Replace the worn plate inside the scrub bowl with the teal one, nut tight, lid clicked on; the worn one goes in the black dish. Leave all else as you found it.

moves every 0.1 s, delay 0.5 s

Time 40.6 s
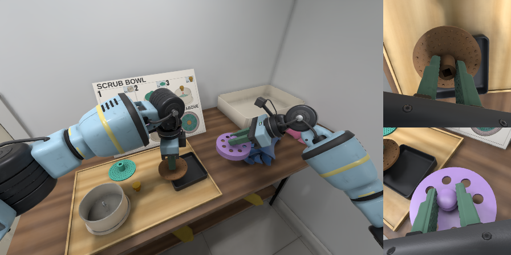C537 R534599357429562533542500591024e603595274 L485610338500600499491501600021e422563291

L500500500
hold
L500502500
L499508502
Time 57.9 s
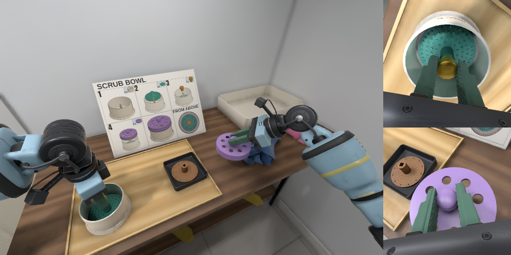C537 R534600357429562533542500591024e603595274 L437613309500600500430500572025e373560265

L500500500501443500500
L500500500500444500500
L500500500500444500500
L500500500500444500500e500501500
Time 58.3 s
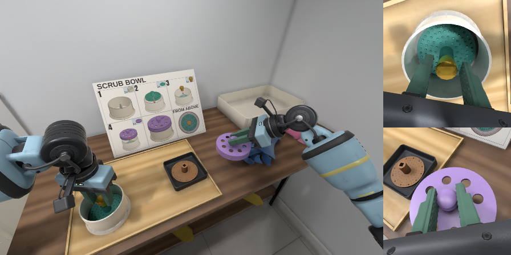C537 R534600357429562533542500591024e603595274 L437614309500600500400500499036e373561265

L500500500500444500500
L500500500500443500500
L500500499500443500500
L500500500501444500500
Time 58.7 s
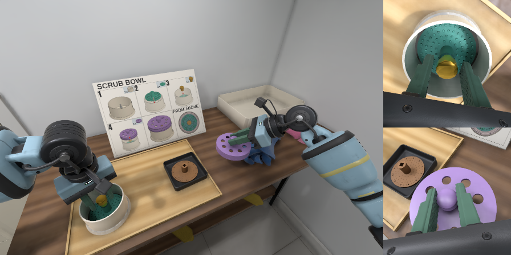C537 R535600357429562533542500591024e603595274 L437614309500600500434500425036e373562265

L500500500501444500500e500500500
L500500500500444500500
L500500500500444500500
L500501500500444500500
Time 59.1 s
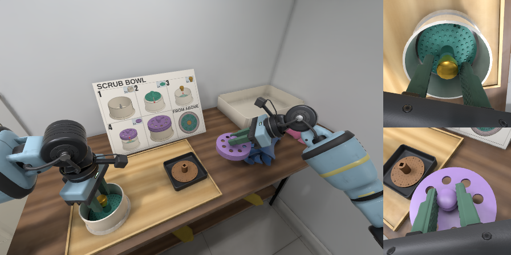C537 R534600357429562533542500591024e603595274 L437614309500600500511500401036e374563265

L500500500500444500500
L500500500500444500500e501502500
L500500500500443500500
L500500500501443500500
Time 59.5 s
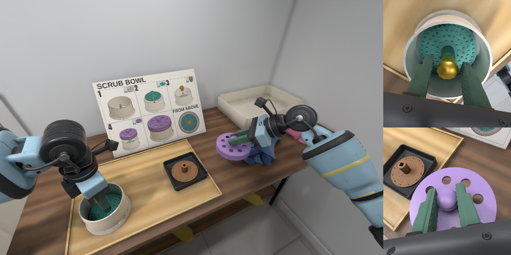C537 R534599357429562533542500591024e603595274 L437614309500600500581500442036e374564265

L500500500500444500500
L500500500500451500464e500501500
L500500500500490500500
L500500500500532500500
